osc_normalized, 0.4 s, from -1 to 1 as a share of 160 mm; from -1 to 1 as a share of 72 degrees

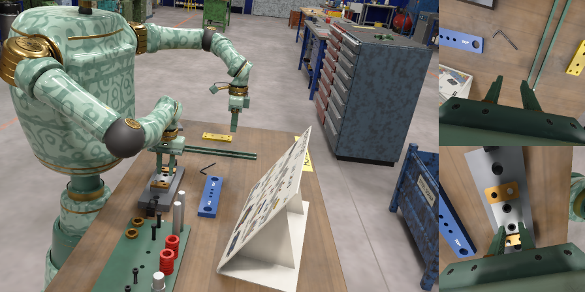R 293 32 59, -1 0 -100, -97 -24 1, 27. L 439 273 163, 0 -1 -100, -23 97 -1, 38. Base. Camera 786 -957 663, -28 87 -42, 94 34 9

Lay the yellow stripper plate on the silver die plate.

[0.108, -0.357, 0.216, 0.000, 0.000, 0.000, 0.52, -0.222, 0.379, -0.177, 0.000, 0.000, 0.000, 0.09, 0.000, 0.000, 0.000]
